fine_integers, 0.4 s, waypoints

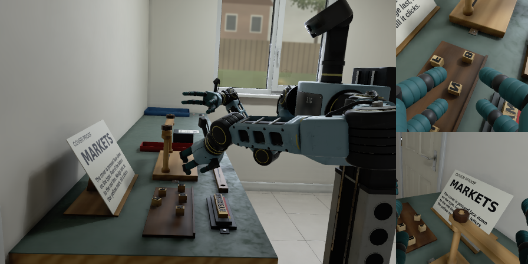R 453 -279 283, 67 74 -7, 74 -65 19, 112, tips 19 -66 131, 19 66 131, -19 66 131, -19 -66 131. L 464 95 140, 31 -72 -62, -91 -41 1, 30, tips 19 24 131, 19 -22 131, -19 -23 131, -19 23 131. Base. Camera 496 932 403, -4 -98 -19, -100 3 5
45315,-27946,28318,-17677,-9930,-17895,11170,1857,-6585,13116,1857,6570,13121,-1857,6570,13121,-1857,-6569,13122,46396,9507,14025,20686,-13357,9919,2999,1857,2370,13088,1857,-2249,13102,-1857,-2261,13076,-1857,2275,13056,0,0,0

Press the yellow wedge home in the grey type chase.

45322,-27940,28316,-17658,-9939,-17904,11170,1857,-6583,13117,1857,6567,13123,-1857,6567,13123,-1857,-6567,13123,54744,9156,10164,23527,-9868,11566,3185,1857,2443,13108,1857,-2379,13144,-1857,-2361,13118,-1857,2423,13098,-8,-12,-4
